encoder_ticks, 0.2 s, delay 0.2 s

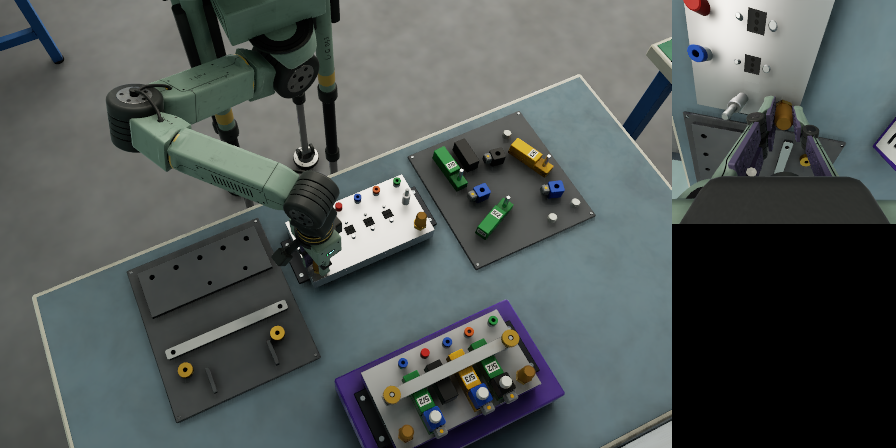R joints 75 111 -77 112 -65 93 117, 641 -109 65, 0 0 -100, 97 23 0, 20. Torso joints 573. Base. Camera 1079 -246 1149, -41 17 -90, 41 91 -2
2903,3316,1171,3318,1303,3111,3375,20,573,0,0,2048

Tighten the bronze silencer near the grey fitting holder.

2905,3317,1171,3318,1305,3111,3384,31,573,0,0,2048
